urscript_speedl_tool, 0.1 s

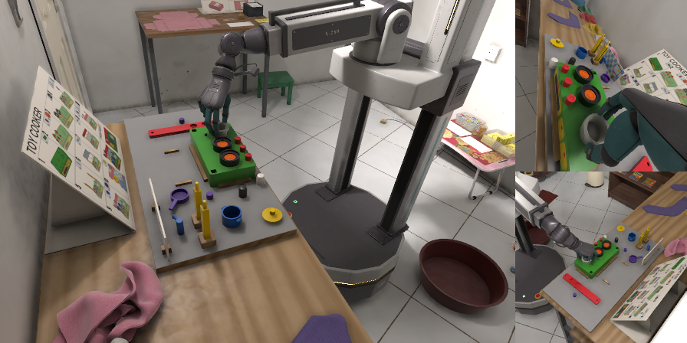R -94 540 918, 0 100 0, -40 0 -92, 50, tips 16 13 122, 24 78 123, 6 78 123, -8 29 65, -17 31 57. Base. Camera 1473, 2 61 79, 100 -4 0

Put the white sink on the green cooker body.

speedl(in_tool([0.003, -0.001, 0.025, 0.00, 0.00, 0.00]), a=5)
rq_move(160)
set_thumb([0.000, 0.000, 0.000])
set_index([0.000, 0.000, 0.000])
set_middle([0.000, 0.000, 0.000])
set_ring([0.000, 0.000, 0.000])
set_little([0.000, 0.000, 0.000])
set_base([0.000, 0.000, 0.00])
